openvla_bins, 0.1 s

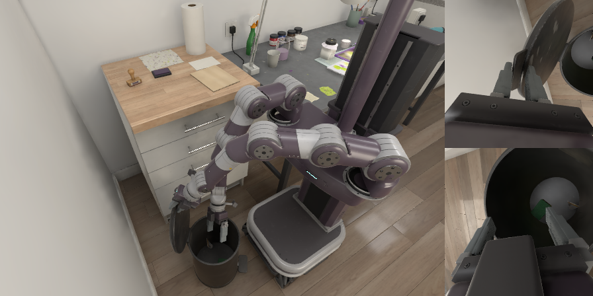R -27 395 1120, -4 98 21, -60 -19 78, 94. L -186 235 966, -56 54 62, 82 45 35, 26. Camera 1455, -1 -70 -71

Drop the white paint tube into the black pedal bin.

128 119 126 128 128 128 254 128 128 128 128 128 128 63
